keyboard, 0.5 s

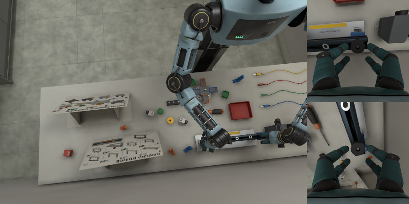R 294 1107 54, 0 100 0, -15 0 -99, 40, tips 18 -28 131, 19 29 131, -19 27 131, -19 -28 131. L 622 1107 66, -1 100 0, 100 1 3, 41, tips 19 28 131, 19 -28 131, -19 -28 131, -19 28 131. Base. Camera 1315, 1 97 24, 100 -1 0

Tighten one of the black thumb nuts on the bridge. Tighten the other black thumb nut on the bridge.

R> d12 f1 s15 q62 x1 L> d13 w14 q61 x1
